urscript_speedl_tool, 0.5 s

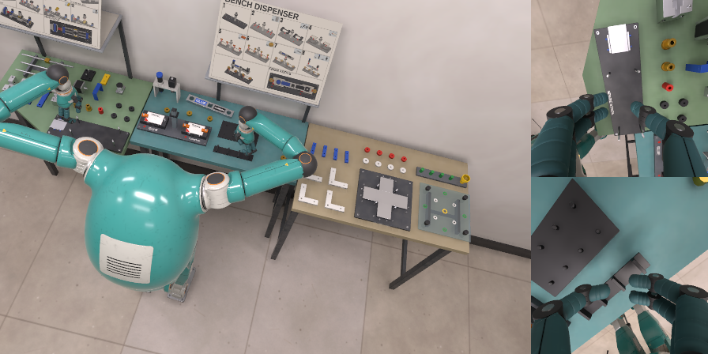R 120 1612 1022, 1 100 0, 60 0 -80, 22, tips 0 -20 129, 12 19 131, -12 19 131. L -561 1514 1058, 0 100 0, 39 -1 92, 30, tips 0 24 146, 12 -23 146, -12 -23 146. Base. Camera 2462, 12 87 48, 99 -13 0

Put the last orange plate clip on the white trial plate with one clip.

speedl(in_tool([0.141, 0.242, 0.038, -0.01, -0.01, -0.91]), a=5) # right
rq_move(208) # right
set_thumb([0.000, -0.002, 0.000]) # right
set_index([0.000, 0.000, 0.000]) # right
set_middle([0.000, 0.000, 0.000]) # right
speedl(in_tool([0.000, 0.000, 0.000, 0.00, 0.00, 0.00]), a=5) # left
rq_move(195) # left
set_thumb([0.000, 0.000, 0.000]) # left
set_index([0.000, 0.000, 0.000]) # left
set_middle([0.000, 0.000, 0.000]) # left
set_base([0.000, 0.000, 0.000])
